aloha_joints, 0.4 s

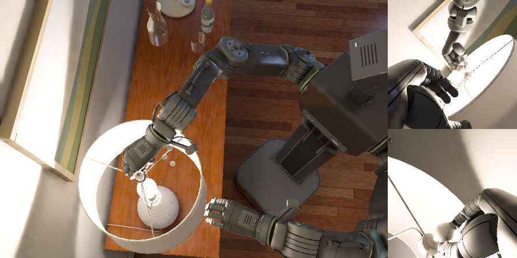R joints 124 26 -99 50 87 -64 26, 712 -225 689, 31 0 -95, 95 -1 31, 5, tips 12 28 104, 13 53 105, 6 38 63, -8 35 57, -18 34 50. L joints 110 20 -69 59 115 -58 -21, 618 -20 709, 25 -44 -86, -37 78 -51, 33, tips 13 -17 104, 17 -62 105, 3 -62 105, -11 -64 103, -23 -65 92. Torso joints 943. Camera 743 24 1554, -24 -27 -93, -76 65 1
[1.921, 0.345, -1.212, 1.024, 2.003, -1.016, -0.374, 0.41, 0.013, -0.017, 0.104, 0.017, -0.062, 0.105, 0.003, -0.062, 0.105, -0.011, -0.064, 0.103, -0.023, -0.065, 0.092, 2.168, 0.461, -1.735, 0.870, 1.512, -1.115, 0.453, 0.06, 0.012, 0.028, 0.104, 0.013, 0.053, 0.105, 0.006, 0.038, 0.063, -0.008, 0.035, 0.057, -0.018, 0.034, 0.050, 0.943]

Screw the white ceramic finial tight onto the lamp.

[1.921, 0.343, -1.212, 1.022, 2.003, -1.016, -0.375, 0.42, 0.013, -0.017, 0.104, 0.017, -0.062, 0.105, 0.003, -0.062, 0.105, -0.011, -0.064, 0.103, -0.023, -0.065, 0.092, 2.168, 0.459, -1.735, 0.868, 1.513, -1.115, 0.453, 0.20, 0.014, 0.021, 0.104, 0.012, 0.061, 0.105, 0.006, 0.038, 0.063, -0.008, 0.035, 0.056, -0.018, 0.034, 0.050, 0.943]
